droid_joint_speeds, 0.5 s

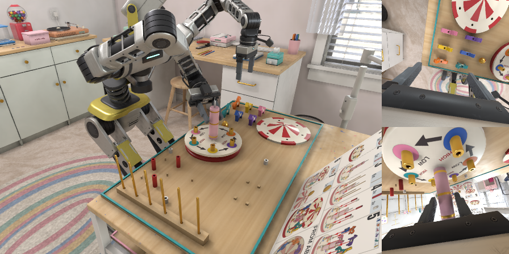R joints 120 -5 -121 116 -108 97 -32, 420 -53 118, 73 -44 -53, 52 86 0, 44. L joints -26 132 33 113 124 -76 40, 384 269 185, 0 0 -100, 0 -100 0, 110. Torso joints 221. Base. Camera 793 -739 527, -49 72 -50, 83 56 0

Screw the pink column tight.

[0.21, 0.32, 0.28, 0.02, 0.24, -0.10, -0.48, 0.60, 0.00, 0.00, 0.00, 0.00, 0.00, 0.00, 0.00, 0.00, 0.000, 0.000, 0.000, 0.000]
